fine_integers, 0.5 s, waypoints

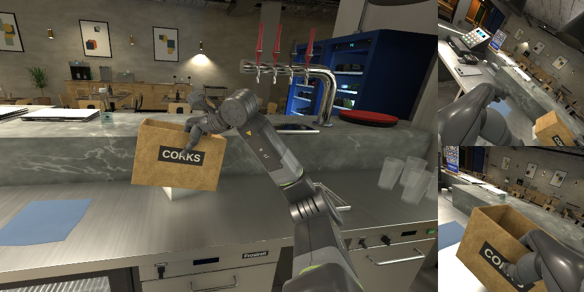R 456 -483 1172, 37 22 -90, 84 -48 23, 1, tips 17 37 124, 20 56 126, 4 52 125, -12 48 121, -28 52 109. L 408 35 1352, 18 -93 -31, -98 -18 -1, 96, tips 15 12 123, 21 -106 124, 4 -106 125, -13 -107 122, -28 -104 102. Camera 79 -81 1393, 51 -79 -35, -83 -56 5
45627,-48284,117187,26102,15910,6964,136,1679,3749,12401,1966,5589,12556,381,5181,12454,-1227,4767,12090,-2799,5153,10934,40836,3505,135167,15886,-13369,11664,9600,1502,1195,12310,2111,-10563,12425,398,-10617,12530,-1256,-10691,12154,-2815,-10436,10223

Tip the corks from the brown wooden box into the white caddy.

48948,-49662,121187,27161,14146,12189,0,1211,7280,10496,1958,3208,11460,447,4501,12117,-1200,4697,12007,-2782,5235,10931,40794,3501,135175,15908,-13352,11640,9600,1500,1195,12310,2112,-10563,12425,398,-10616,12531,-1257,-10691,12154,-2816,-10435,10223
